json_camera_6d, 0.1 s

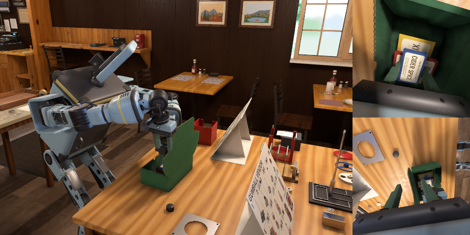R -52 120 1161, 6 88 48, -87 -19 46, 50. L -45 235 1398, -1 94 34, 87 18 -46, 53. Base. Camera 759, 1 -94 -34
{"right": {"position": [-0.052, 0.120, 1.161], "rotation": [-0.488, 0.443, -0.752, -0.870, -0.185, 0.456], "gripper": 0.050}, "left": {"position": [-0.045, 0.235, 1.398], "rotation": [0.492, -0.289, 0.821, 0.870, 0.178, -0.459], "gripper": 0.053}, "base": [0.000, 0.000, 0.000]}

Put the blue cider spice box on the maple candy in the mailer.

{"right": {"position": [-0.052, 0.119, 1.161], "rotation": [-0.489, 0.444, -0.751, -0.870, -0.185, 0.458], "gripper": 0.050}, "left": {"position": [-0.044, 0.240, 1.400], "rotation": [0.492, -0.289, 0.822, 0.871, 0.177, -0.459], "gripper": 0.071}, "base": [0.000, 0.000, 0.000]}
